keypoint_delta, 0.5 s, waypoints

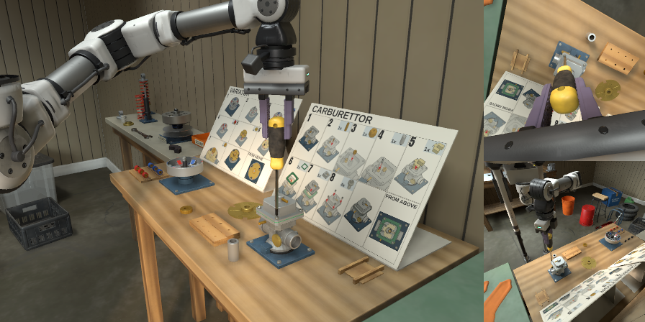R 61 181 715, 1 100 1, -94 0 33, 31. Base. Camera 462, -1 32 95, 100 3 0

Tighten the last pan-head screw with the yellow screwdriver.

R500498503482500544518500452 B500500500
